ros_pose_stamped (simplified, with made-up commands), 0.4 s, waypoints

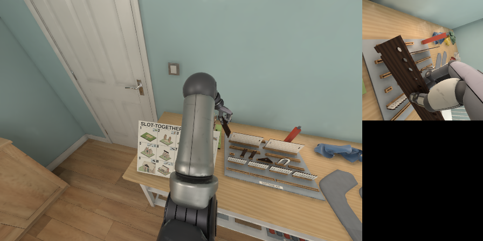R -23 -646 223, -9 26 -96, -94 -34 0, 0, tips 13 33 104, 20 45 106, 6 45 105, -9 36 47. Base. Head -75 40. Camera 72 -85 677, 20 -74 -64, -96 -27 0
pose: {position: {x: -0.0233, y: -0.6464, z: 0.2233}, orientation: {x: -0.810, y: 0.571, z: 0.111, w: 0.081}}
gripper: {position: 0.0000}
thumb: {thumb_x: 0.0130, thumb_y: 0.0334, thumb_z: 0.1044}
index: {index_x: 0.0201, index_y: 0.0452, index_z: 0.1056}
middle: {middle_x: 0.0063, middle_y: 0.0453, middle_z: 0.1052}
ring: {ring_x: -0.0085, ring_y: 0.0364, ring_z: 0.0467}
base: {forward: 0.0000, left: 0.0000, turn_left: 0.000}
head: {pan: -1.301, tilt: 0.698}

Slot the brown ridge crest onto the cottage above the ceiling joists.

pose: {position: {x: 0.0313, y: -0.7179, z: 0.2251}, orientation: {x: -0.922, y: 0.365, z: 0.120, w: 0.043}}
thumb: {thumb_x: 0.0147, thumb_y: 0.0463, thumb_z: 0.0994}
index: {index_x: 0.0185, index_y: 0.0387, index_z: 0.1023}
middle: {middle_x: 0.0052, middle_y: 0.0387, middle_z: 0.1020}
ring: {ring_x: -0.0085, ring_y: 0.0365, ring_z: 0.0467}
head: {pan: -1.299, tilt: 0.699}
